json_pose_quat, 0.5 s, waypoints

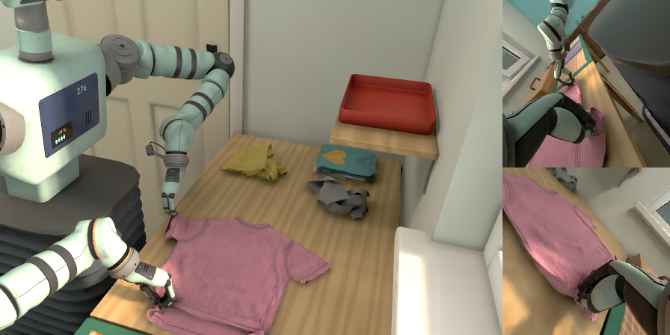R 363 -156 14, 0 0 -100, 97 25 0, 0, tips 14 36 102, 18 47 104, 4 48 104. L 275 90 57, 0 0 -100, -31 95 0, 0, tips 13 -38 102, 18 -45 104, 4 -45 104. Base. Camera 719 -689 723, -24 82 -52, 95 30 2
{"right": {"position": [0.363, -0.156, 0.014], "rotation": [0.000, 0.611, 0.792, 0.001], "gripper": 0.000, "thumb": [0.014, 0.036, 0.102], "index": [0.018, 0.047, 0.104], "middle": [0.004, 0.048, 0.104]}, "left": {"position": [0.275, 0.090, 0.057], "rotation": [0.001, -0.156, 0.988, -0.001], "gripper": 0.000, "thumb": [0.013, -0.038, 0.102], "index": [0.018, -0.045, 0.104], "middle": [0.004, -0.045, 0.104]}, "base": [0.000, 0.000, 0.000]}

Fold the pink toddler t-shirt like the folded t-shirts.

{"right": {"position": [0.369, -0.157, 0.028], "rotation": [0.000, 0.610, 0.792, 0.000], "thumb": [0.014, 0.044, 0.100], "index": [0.017, 0.041, 0.102], "middle": [0.004, 0.045, 0.103]}, "left": {"thumb": [0.014, -0.045, 0.099], "index": [0.017, -0.038, 0.102], "middle": [0.004, -0.043, 0.103]}}
